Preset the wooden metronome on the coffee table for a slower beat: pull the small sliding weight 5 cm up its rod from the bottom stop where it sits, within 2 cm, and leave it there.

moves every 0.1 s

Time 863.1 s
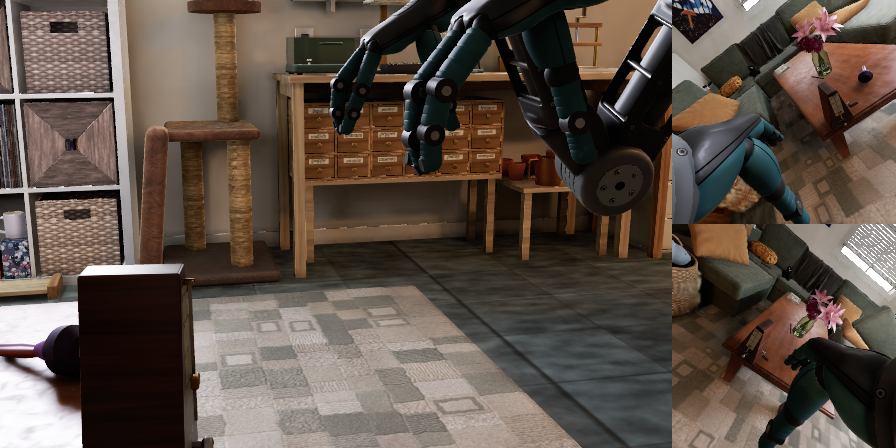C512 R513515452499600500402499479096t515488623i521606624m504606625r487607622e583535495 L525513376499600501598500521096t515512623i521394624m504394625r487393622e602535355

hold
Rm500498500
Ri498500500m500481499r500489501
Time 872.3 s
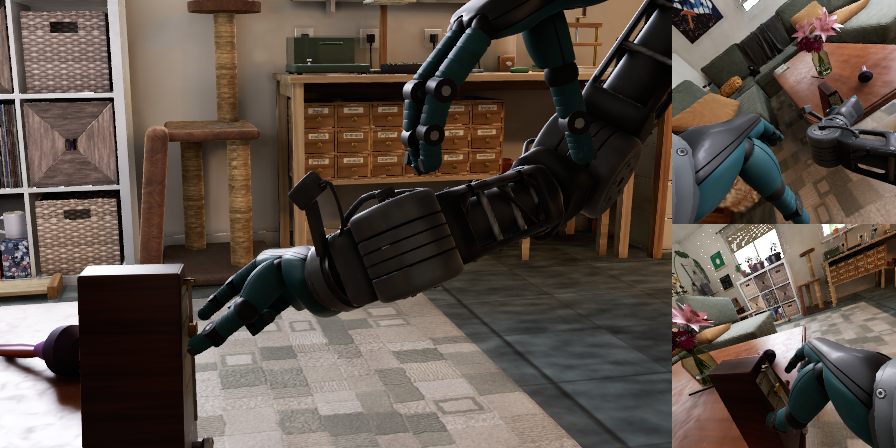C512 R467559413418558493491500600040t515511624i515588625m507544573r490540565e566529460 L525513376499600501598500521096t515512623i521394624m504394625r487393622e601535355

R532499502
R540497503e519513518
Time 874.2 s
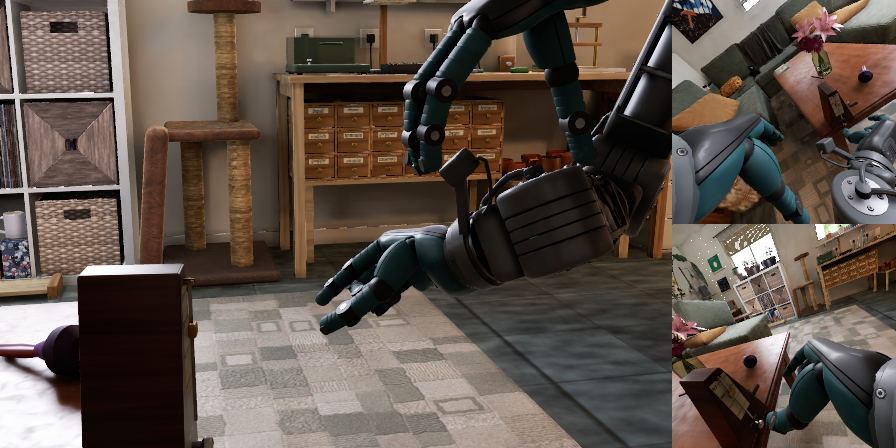C512 R495555416418557493492500600038t515510624i515583626m507544574r490540566e580537471 L525513376499600501598500521096t515512623i521394624m504394625r487393622e602535355

hold
hold
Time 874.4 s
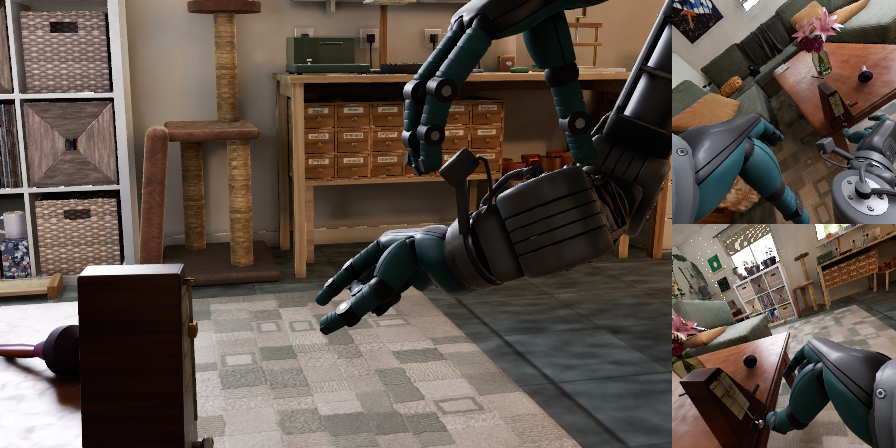C512 R495555415418557493492500600038t515510624i515583626m507544574r490540566e580537471 L525513376499600501598500521096t515512623i521394624m504394625r487393622e602535355

hold
hold
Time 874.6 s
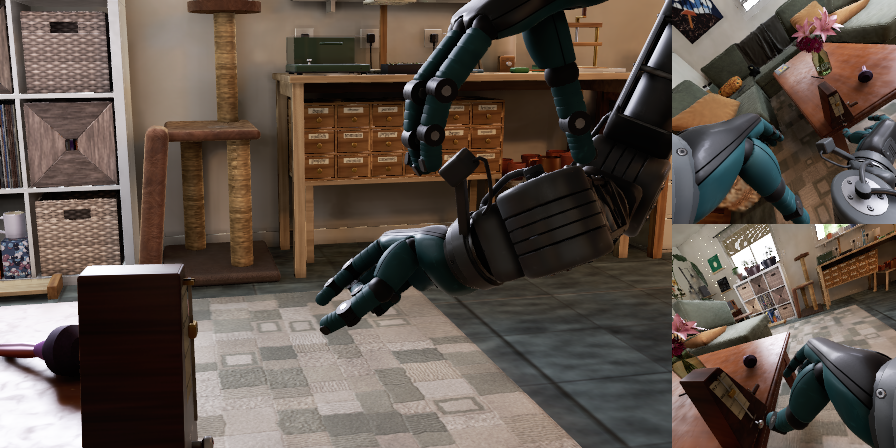C512 R495555415418557493492500600038t515510624i515583626m507544574r490540566e580537471 L525513376499600501598500521096t515512623i521394624m504394625r487393622e602535355

hold
hold
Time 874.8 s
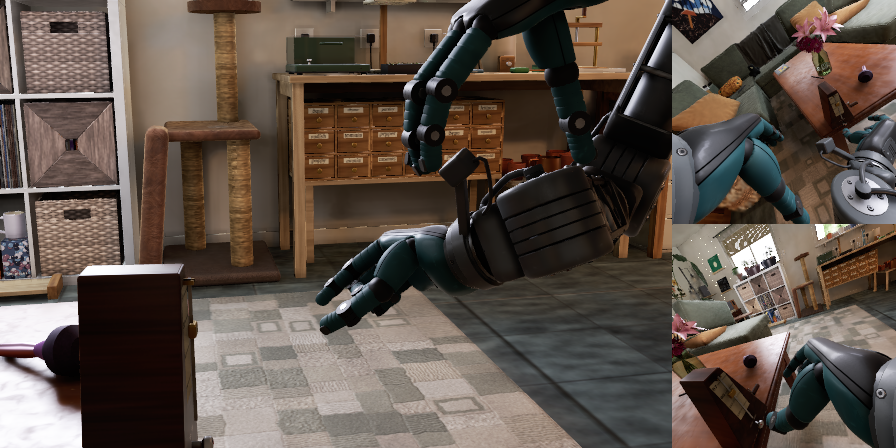C512 R495555415418557493492500600038t515510624i515583626m507544574r490540566e580537471 L525513376499600501598500521096t515512623i521394624m504394625r487393622e602535355

done
